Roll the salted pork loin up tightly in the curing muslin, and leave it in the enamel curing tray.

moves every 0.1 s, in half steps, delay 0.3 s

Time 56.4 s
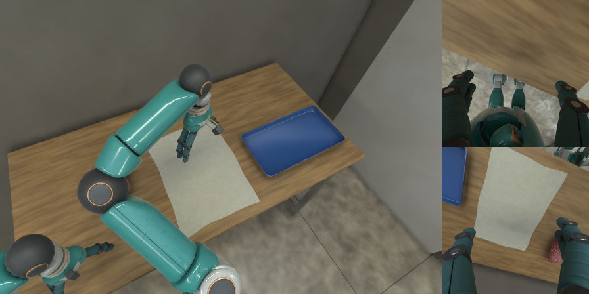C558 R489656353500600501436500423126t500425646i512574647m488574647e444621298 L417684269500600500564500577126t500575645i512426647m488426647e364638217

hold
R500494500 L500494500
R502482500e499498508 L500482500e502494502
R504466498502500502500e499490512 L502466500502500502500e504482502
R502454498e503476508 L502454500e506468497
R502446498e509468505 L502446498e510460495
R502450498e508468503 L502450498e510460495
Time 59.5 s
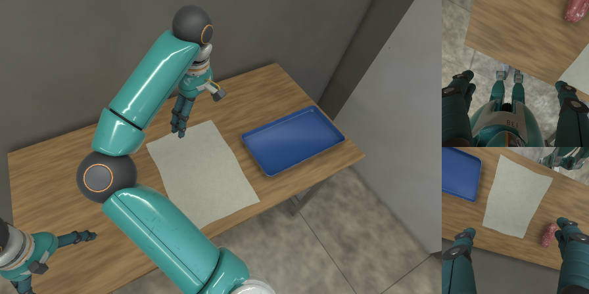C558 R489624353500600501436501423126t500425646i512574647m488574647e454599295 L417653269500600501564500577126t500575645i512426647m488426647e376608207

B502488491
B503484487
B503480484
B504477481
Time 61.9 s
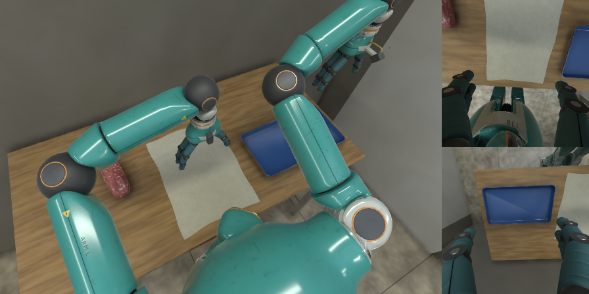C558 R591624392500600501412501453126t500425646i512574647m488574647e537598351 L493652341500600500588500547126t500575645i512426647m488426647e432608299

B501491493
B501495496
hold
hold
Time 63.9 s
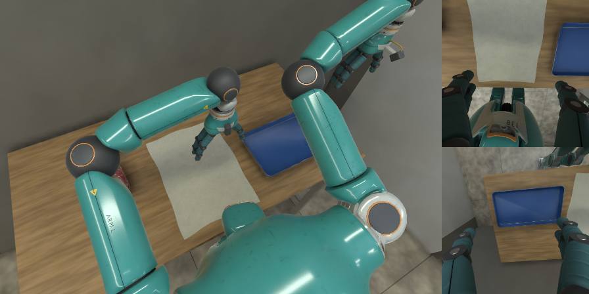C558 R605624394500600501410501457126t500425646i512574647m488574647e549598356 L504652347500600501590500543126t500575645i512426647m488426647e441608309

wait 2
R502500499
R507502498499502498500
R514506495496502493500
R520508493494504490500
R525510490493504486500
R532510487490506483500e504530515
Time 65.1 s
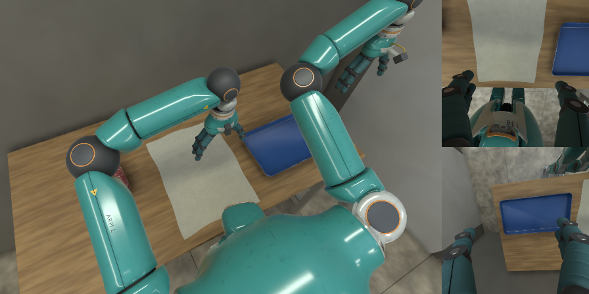C558 R611626391511599494408508461126t500425646i512574647m488574647e549603358 L504652347500600501590500543126t500575645i512426647m488426647e441608309

R549502469479508468500e510554519
R550498465475510465500e514562520
R549490460474510463500e517564516
R545484459470510462500e519570515
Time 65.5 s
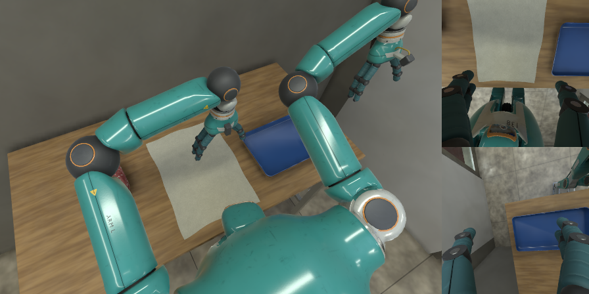C558 R620628386526595484409518464126t500425646i512574647m488574647e551613362 L504652347500600501590500543126t500575645i512426647m488426647e441608309

R541478458469512460500e521576513
R533470458465512457500e524582510
R524464459461512456500e528584505
R514458460460512453500e533590502
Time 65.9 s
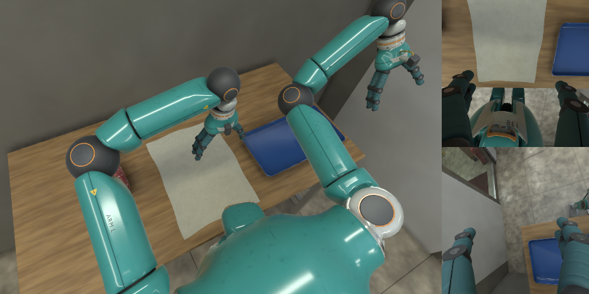C558 R632625376549578462414537465126t500425646i512574647m488574647e554626366 L504652347500600501590500543126t500575645i512426647m488426647e441608309

R502454466458512453500e536592496
R488450474456514452500e539592491
R472448481454516450500e545590484
R451442488451518447500e552592480
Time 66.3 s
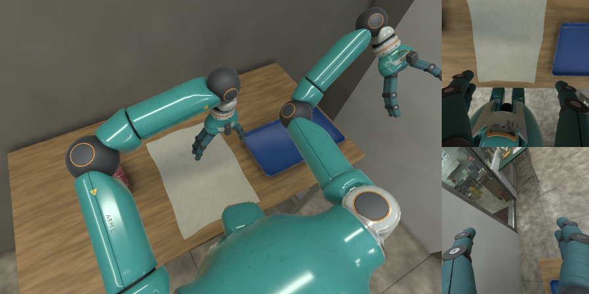C558 R637618368564550442424552461126t500425646i512574647m488574647e560644367 L504652347500600501590500543126t500575645i512426647m488426647e441608309

R427432497454520444500e563582478
R404432506458522443500e573566480
R386438512465522442500e576548483
R371456516471524442500e578536484
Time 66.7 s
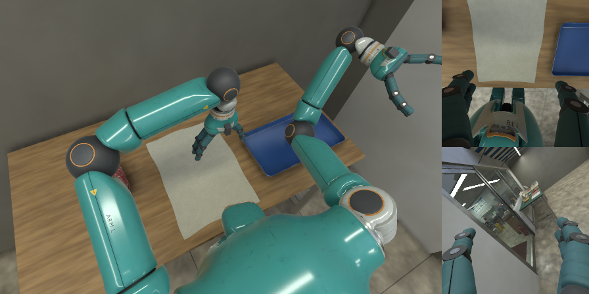C558 R633606362566503425440562449126t500425646i512574647m488574647e570664364 L504652347500600501590500543126t500575645i512426647m488426647e441608309

R361480520473524440500e578528482
R354510525475524441500e579526478
R349542529476524439500e580522476
R355574529478524437500e578520474
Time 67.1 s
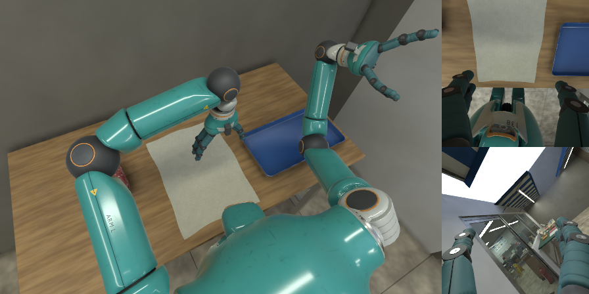C558 R606590364541452422461568438126t500425646i512574647m488574647e585675360 L504652347500600501590500543126t500575645i512426647m488426647e441608309

R361600522483522432500e579512472
R361616506491512418500e577498478
R363610477500494397500e572472493
R379584454507480386500e558450508
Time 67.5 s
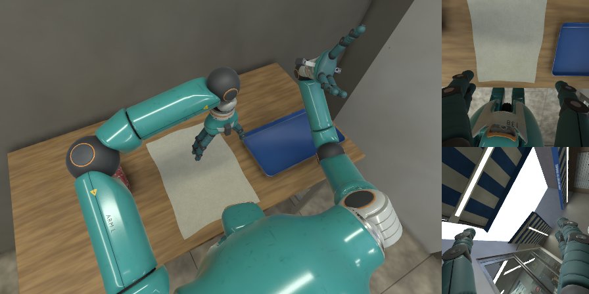C558 R573598370501429430480569430126t500425646i512574647m488574647e601680355 L504653347500600501590500543126t500575645i512426647m488426647e441608309

R405554448507476393500e543438517
R427538454505482401500e532436520
R440538457504488406500e528438519
R452542460505494411500e525438516
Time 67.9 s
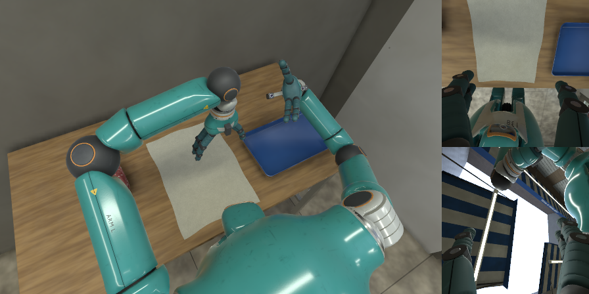C558 R544621367455445430530565430126t500425646i512574647m488574647e615677352 L504652347500600501590500543126t500575645i512426647m488426647e441608309

R462550460508498416500e520440513
R471558458512500416500e518438512
R482568457517502420500e514438512
R494574455525504424500e512440511
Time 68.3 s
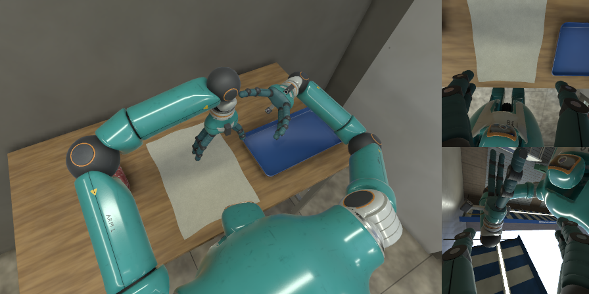C558 R530632358437486424571529436126t500425646i512574647m488574647e621664356 L504653347500600500590500543126t500575645i512426647m488426647e441608309

R508576459532504427500e508438508
R520578468537506433500e506442508
R528570478539508440500
R533566490538512445500
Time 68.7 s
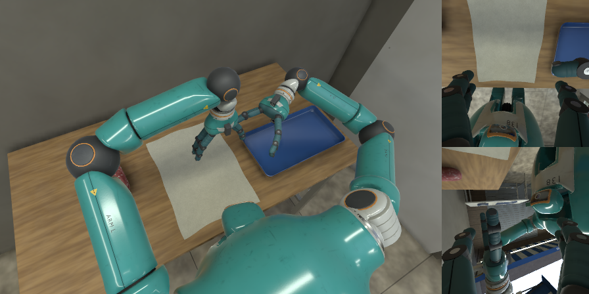C558 R526648349441533427576492435126t500425646i512574647m488574647e624651358 L504652347500600501590500543126t500575645i512426647m488426647e441608309

R537554501538512454500
R539544507538512460500
R538536511537514466500e503458497
R538526513536512470500e503456497
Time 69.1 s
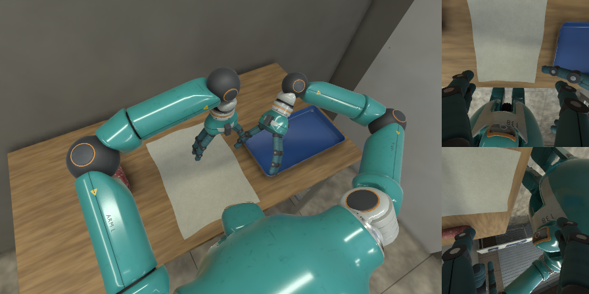C558 R530663344458570442566479428126t500425646i512574647m488574647e625639359 L504653347500600500590500543126t500575645i512426647m488426647e441608309

R537520515533510473500e503462497
R535514517528508478500e503470497
R531508516525508483500e503474495
R526504512520506486500e501478496
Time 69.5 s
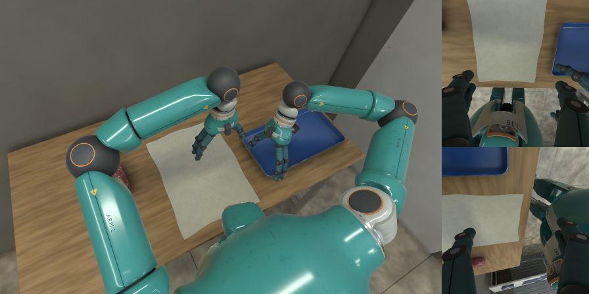C558 R540673347479593472551486415126t500425646i512574647m488574647e627630359 L504652347500600501590500543126t500575645i512426647m488426647e441608309

R520502509517504490500e501482496
R515500508513502491500e500486498
R511500505508502494500
R505500503505500497500
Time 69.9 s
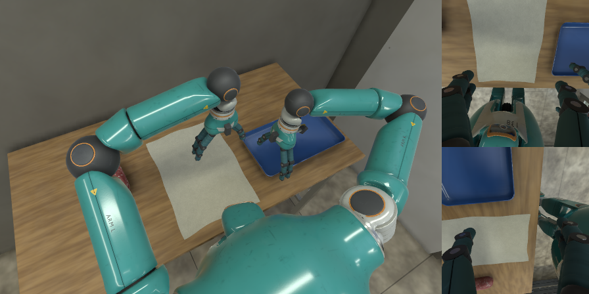C558 R547675351491599491544496410126t500425646i512574647m488574647e627625358 L504652347500600500590500543126t500575645i512426647m488426647e441608309

hold
hold
hold
hold
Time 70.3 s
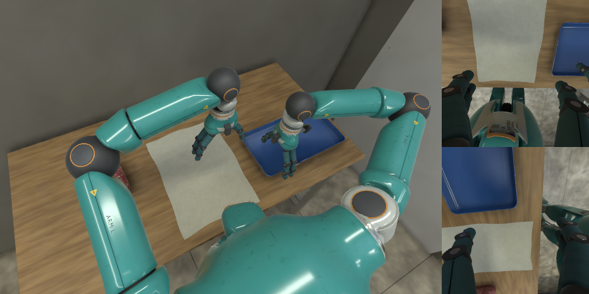C558 R550675352495600498543500409126t500425646i512574647m488574647e628622357 L504652347500600501590500543126t500575645i512426647m488426647e441608309

Rt500503500i500497500m500497500 L484504500t500497500i500503500m500503500
Rt500512500i500489500m500489500 L465512502500498500500t500489500i500511500m500511500
R500500500i500488500m500488500 L442520502500496500500t500493503i500505502m500505502
Rt500510499i500489499m500489499 L423524502500496500500t500499500i500501500m500501500
Rt500507499i500490499m500490499 L405528502500494500500t500499499i500503499m500503499
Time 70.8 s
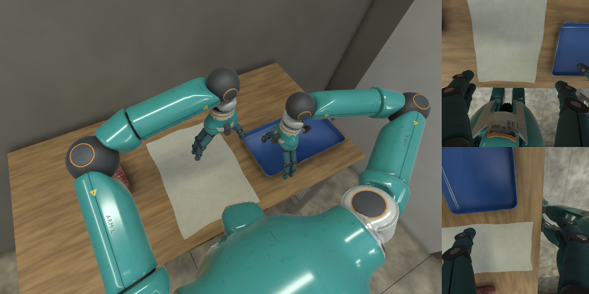C558 R550675352495600498543500410126t500426646i512573647m488573647e627623357 L503653347500600501590500543126t500574646i512427647m488427647e440608308

Rt500506500i500489500m500489500 L394532503500494500500t500499498i500502499m500502499
Rt500506500i500488500m500488500 L392534505500494500500t500497499i500503499m500503499
Rt500506500i500487500m500487500 L390534504498494500500t500497501i500502501m500502501
Rt500508500i500488500m500488500 L390534504500494502500t500486503i500511502m500511502
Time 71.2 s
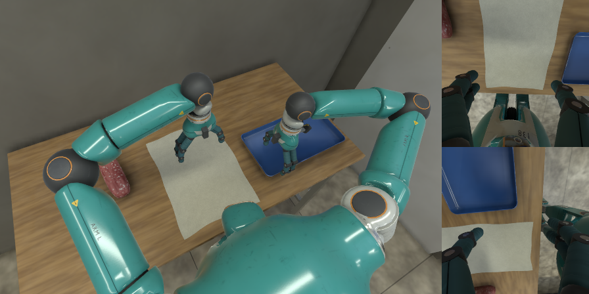C558 R550675352495600498543500410101t500439645i512558647m488558647e628623357 L487658348500600501589499546118t500568647i512433647m488433647e429613302

Rt500508500i500488500m500488500 L390534502500494502500t500498501i500502501m500502501
Rt500509500i500488500m500488500 L390534502500494500500t500491501i500508501m500508501
Rt500509500i500488500m500488500 L392534505500494500500t500503499i500498499m500498499
Rt500509500i500488500m500488500 L390534504500494500500t500495500i500504500m500504500
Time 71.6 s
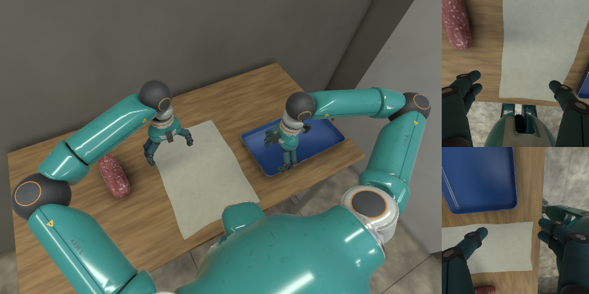C558 R550675352495600498543500410079t500447645i512543646m488543646e628623357 L463665349500600500587500549107t500562647i512438648m488438648e416618292

Rt500510500i500489500m500489500 L392534505500494500500t500507498i500494498m500494498
Rt500512500i500495500m500495500 L392534503500494502500
Rt500512500i500496500m500496500 L392536503500494502500
Rt500512500 L398544504502494500500
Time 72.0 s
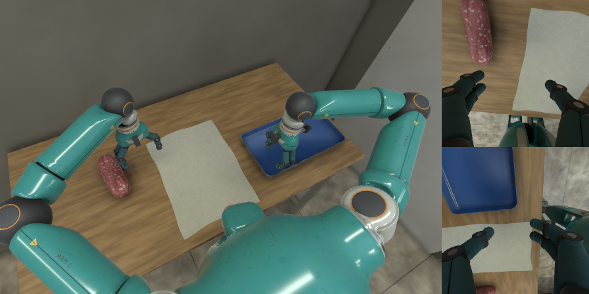C558 R550675352495600498543500410055t500458646i512529647m488529647e628622357 L440672350501600500585499553099t500558647i512442648m488442648e408623282

Rt500503499i500496499m500496499 L413556504502494500500i500499500m500499500
Rt500509497i500490498m500490498 L446570501
Rt500503500i500498500m500498500 L481574502
Rt500510498i500495499m500495499 L498562501
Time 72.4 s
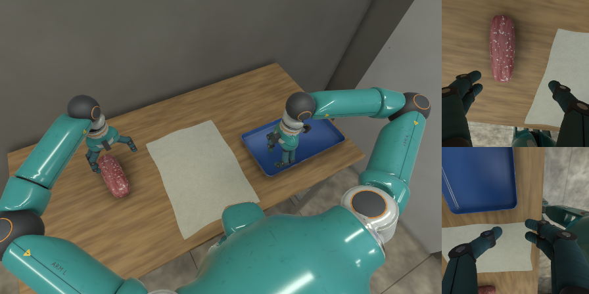C558 R550675352495600498543500410034t500472646i512523647m488523647e628622357 L417681351501600500582499557109t500564646i512438646m488438646e405627277

Rt500500501i500505501m500505501 L500544500
L502522500
L502506500
Rt500498501
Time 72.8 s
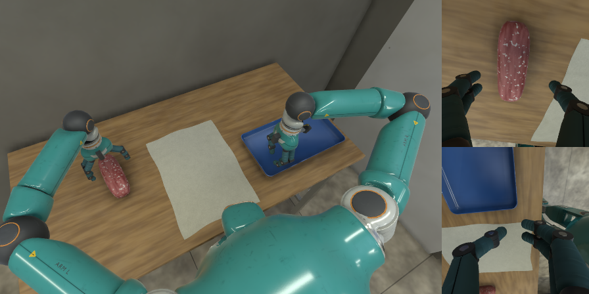C558 R550675352495600498543500410022t500478644i512517646m488517646e628623357 L410695351501600500581499558110t500564646i512437647m488437647e404634276

hold
L498502500t500495500i500504500m500504500
L492514498500504500500t500494500i500505500m500505500
L487530495500506500500i500505500m500505500
L491546496i500504500m500504500
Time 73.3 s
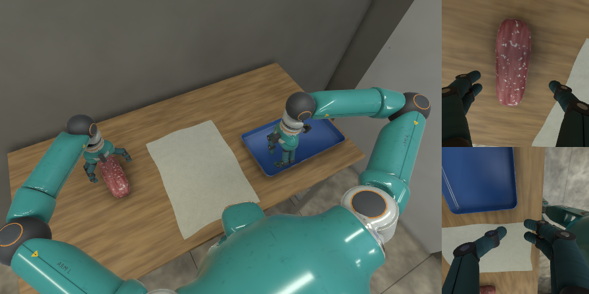C558 R550675352495600498543500410027t500477645i512522646m488522646e628622357 L410698351500600500581500558110t500564646i512437647m488437647e404635276

L496552499500502500500
L500546500t500498500
L500536500t500497501i500505501m500505501
L500522500t500499500i500501500m500501500
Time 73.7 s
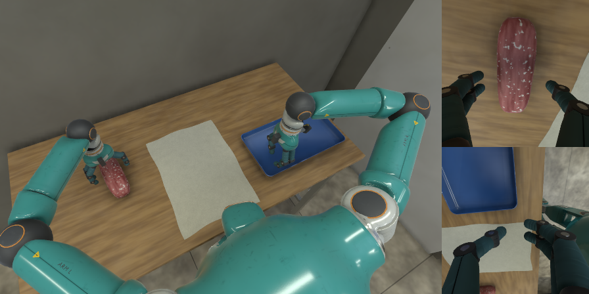C558 R550675352495600498543500410028t500477645i512522646m488522646e628623357 L408704351500600500583499556100t500559646i512442646m488442646e404638276

Lt500497500i500504500m500504500
Lt500501500i500498500m500498500
Lt500501500i500498500m500498500
Lt500497500i500504500m500504500
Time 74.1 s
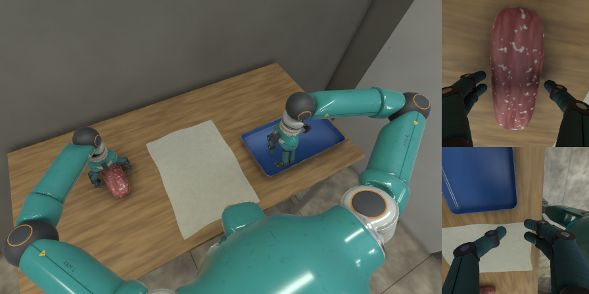C558 R550675352495600498543500410028t500477645i512522646m488522646e628623357 L408712351500600500583500556094t500557646i512446647m488446647e405641277

Lt500488500i500511500m500511500
Li500511500m500511500
Lt500491500i500512500m500512500
Li500511500m500511500
Lt500496500i500499500m500499500
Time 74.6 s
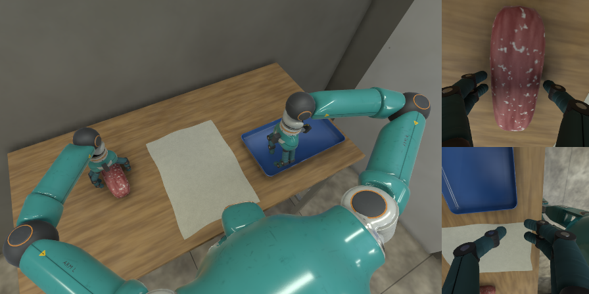C558 R550675352495600498543500410028t500477645i512522646m488522646e628622357 L408712351500600500583500556086t500552646i512449647m488449647e405642277

Lt500506500i500500499m500500499
Lt500499499i500504499m500504499
Lt500492499i500511499m500511499
Lt500486499i500514499m500514499
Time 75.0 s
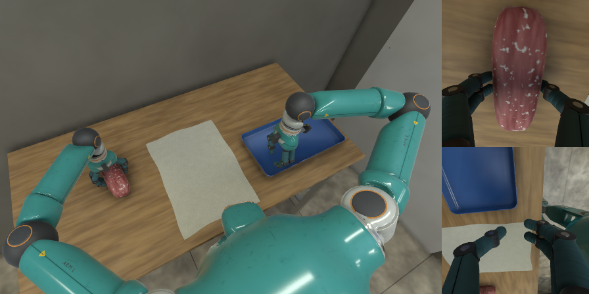C558 R550675352495600498543500410028t500477645i512522646m488522646e628623357 L407712351500600500583500556070t500545646i512458647m488458647e405641276

hold
Lt500483498i500516498m500516498
Lt500483498
Lt500482498
